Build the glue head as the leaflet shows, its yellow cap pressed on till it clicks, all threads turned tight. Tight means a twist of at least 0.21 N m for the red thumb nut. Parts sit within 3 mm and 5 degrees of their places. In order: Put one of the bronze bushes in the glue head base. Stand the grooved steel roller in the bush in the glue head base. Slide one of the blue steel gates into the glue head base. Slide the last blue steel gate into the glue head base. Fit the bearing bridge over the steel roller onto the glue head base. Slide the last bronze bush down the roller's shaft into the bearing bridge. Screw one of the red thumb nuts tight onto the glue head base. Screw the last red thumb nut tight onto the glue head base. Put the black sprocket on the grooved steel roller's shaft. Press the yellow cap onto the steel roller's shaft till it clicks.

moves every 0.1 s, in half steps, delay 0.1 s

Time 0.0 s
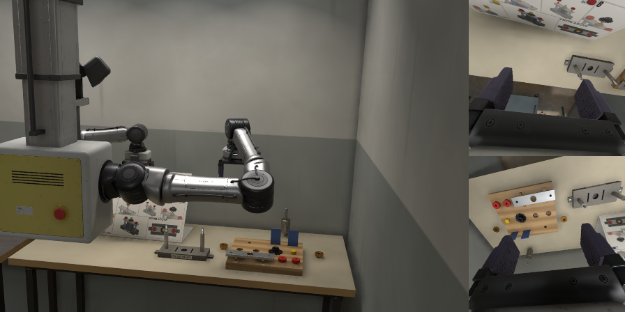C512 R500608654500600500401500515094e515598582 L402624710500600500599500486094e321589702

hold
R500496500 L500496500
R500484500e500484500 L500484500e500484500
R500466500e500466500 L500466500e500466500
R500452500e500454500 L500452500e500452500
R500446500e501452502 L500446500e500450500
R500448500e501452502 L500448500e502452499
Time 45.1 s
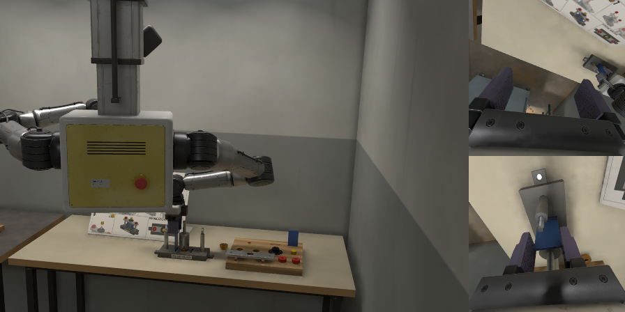C512 R443669680500600500515500599039e522604673 L363599702500600500599500511094e294568660

hold
hold
hold
R500506500
R500512500
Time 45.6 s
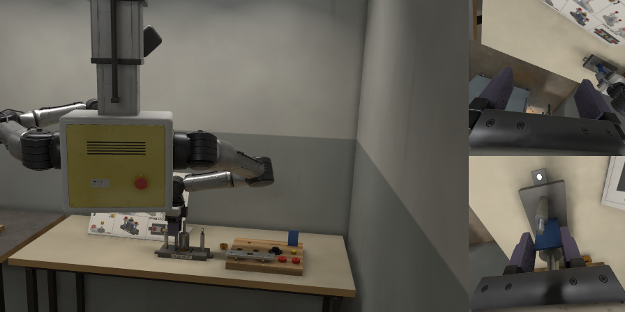C512 R443670680500600500515500599039e522605672 L363599701500600500599500511094e294568660

R499516498
R500514500
R500510500
hold
hold
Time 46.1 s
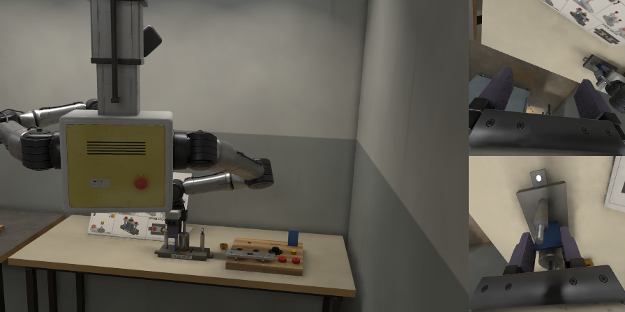C512 R443673680500600500515500599039e522607672 L363599702500600500599500511094e294568660

R500500500500500500511
hold
hold
hold
hold
hold
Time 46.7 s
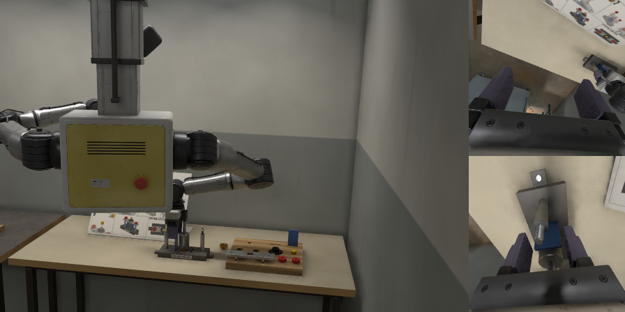C512 R443673680500600500515500599050e522607672 L363599701500600500599500511094e294568660

hold
hold
hold
hold
R500482500
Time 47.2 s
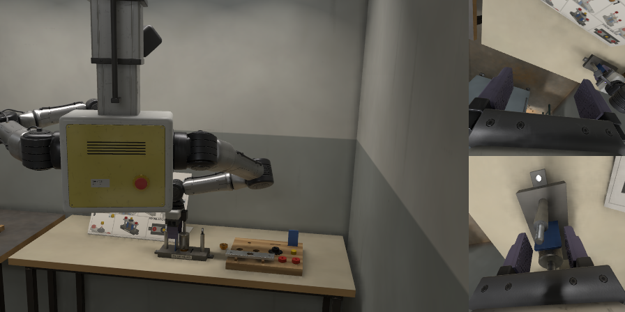C512 R443673680500600500515500599050e522607672 L363599701500600500599500511094e294568660

R502458499
R510426502500504500500
R524410503500508500500
R548412507500518500500
R572432509500526500503
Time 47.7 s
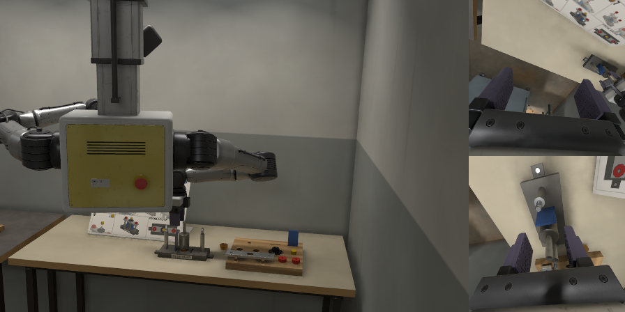C512 R446658680500600500519500598050e525600672 L363599702500600500599500511094e294568659

R589462511500534500500
R596488512500538500500
R598506513500538500500
R598512513500538500500
R601512514499538498500
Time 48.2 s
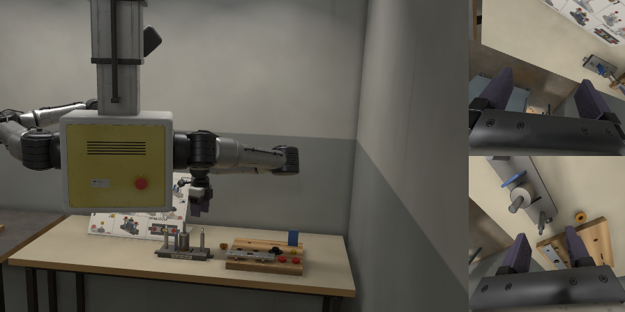C512 R469651683500600500548500588053e543591658 L363599701500600500599500511094e294568659

R598512513499538498500
R598512513500538500500
R598514513500538500500
R598514513500538500500
R598512513502538499500
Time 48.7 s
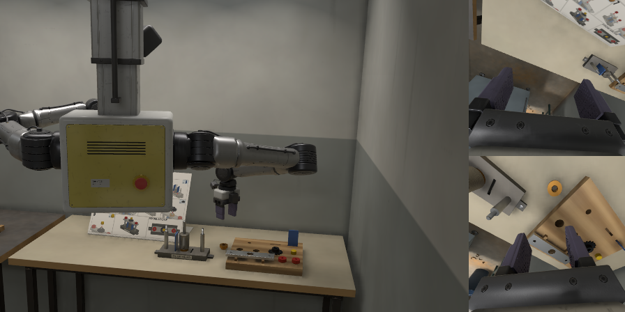C512 R495655686500600500575501567053e556585640 L363599701500600500599500511094e294568659

R598512513502538499500
R598512513500538500500
R598512513500538500500
R598512513500538500500
R598512511499536498500
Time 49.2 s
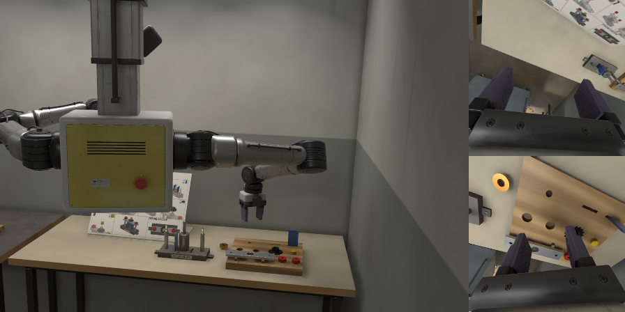C512 R520658689500600500593500538053e561580627 L363599702500600500599500511094e294568659

R598512513499536498500
R599512515502538499500
R598512513502538499500
R598512511500538500500
R593512511500536500500
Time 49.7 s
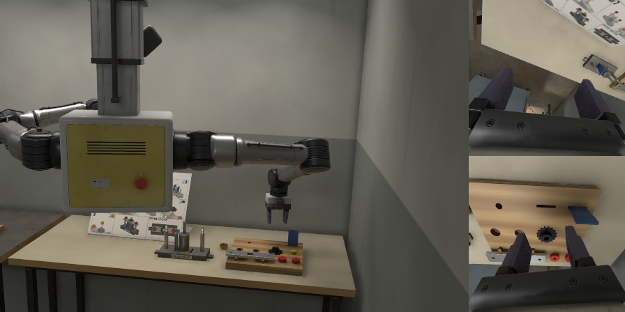C512 R546661692500600500600500505053e562578622 L363599701500600500599500511094e294568660

R577510510500530500500
R556506508499522498500
R530504505
hold
R500500500502500499500
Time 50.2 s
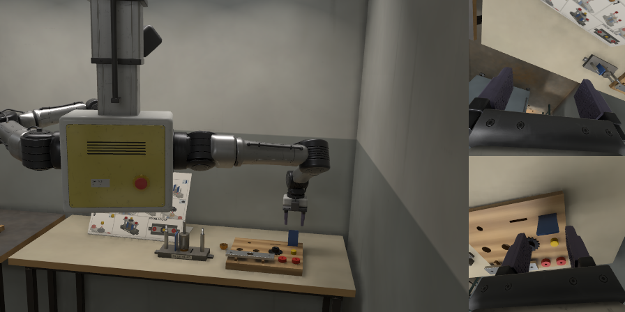C512 R561663694500600500599500485053e562578622 L363599702500600500599500511094e294568660

hold
hold
R499512498
R499524498
R499532498
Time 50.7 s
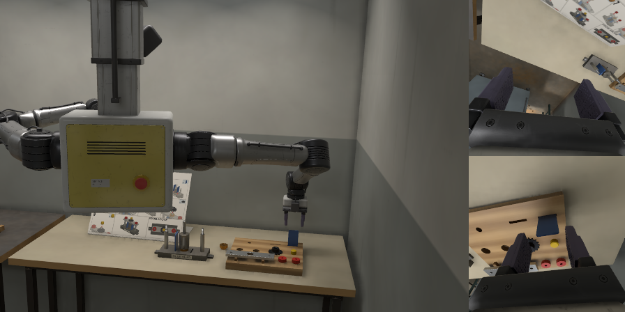C512 R561664694500600500599500485053e562578622 L363599702500600500599500511094e294568660

R500532500
R500528500
R500522500
R500512500
R500504500
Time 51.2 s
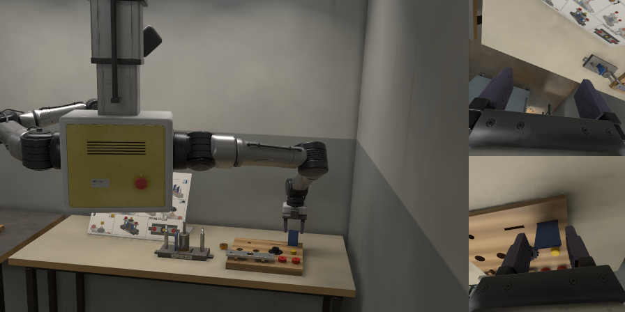C512 R561671694500600500599500485053e561581625 L363599701500600500599500511094e294568660

hold
R500500500500500500460
R500500500500500500460
R500500500500500500460
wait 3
R500500500500500500460
R500500500500500500490
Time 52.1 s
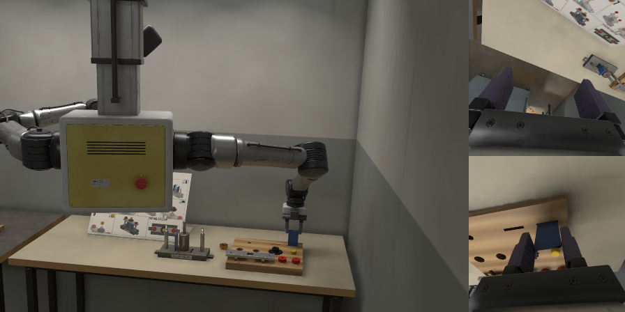C512 R561671694500600500599500485041e561581625 L363599701500600500599500511094e294568660

R500500500500500500490
R500500500500500500490
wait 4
R500478500
R497452499500502500500
R484426499500508500500
R466418495498516501500
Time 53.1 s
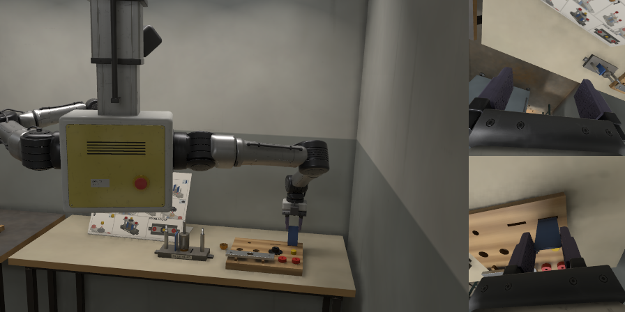C512 R560665694501600500599499484039e562580623 L363599701500600500599500511094e294568660

R439436491500526500500
R421462486500536500500
R410480483499540503500
R409482484499540503500
R410482485500542500500
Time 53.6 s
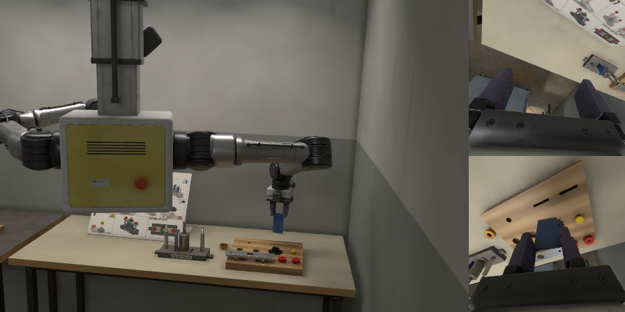C512 R542653691500600500591500458039e563575618 L363599701500600500599500511094e294568660

R410482485500542500500
R410484485500542500500
R410484485498540501500
R411484484498540501500
R410482485501540502500
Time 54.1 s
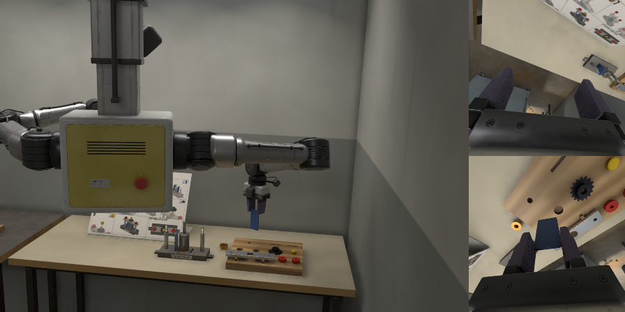C512 R519649687500600500570500428039e562577622 L363599701500600500599500511094e294568660

R411482484501542502500
R409482484500542500500
R409482484498542501500e480518553
R410482485498542501500
R411482484500542500500
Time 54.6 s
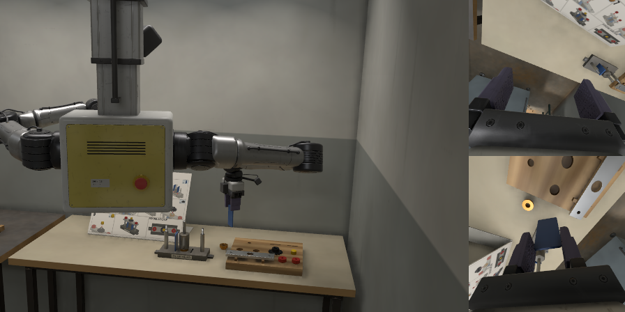C512 R496644683500600500539500408039e559582632 L363599701500600500599500511094e294568660

R410484483500540500500
R410484483500540500500
R411484484500542500500
R410492487500542500500
R415508487499538503500
